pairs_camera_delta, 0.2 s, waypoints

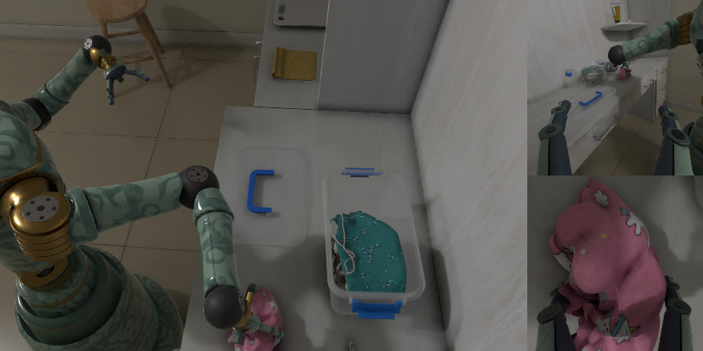R -13 300 882, 30 49 82, 93 5 -36, 83, tips 0 -50 96, 0 50 97. L -321 -204 1085, 58 69 -43, -80 59 -14, 83, tips 0 50 96, 0 -49 97. Camera 915, -1 -60 -80

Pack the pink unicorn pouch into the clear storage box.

R: position x=+0 y=+1 z=+3 rotation rx=+0.0 ry=+0.0 rz=+0.0 thumb thumb_x=+0 thumb_y=+0 thumb_z=+0 index index_x=+0 index_y=-1 index_z=+0 | L: position x=+0 y=+0 z=+0
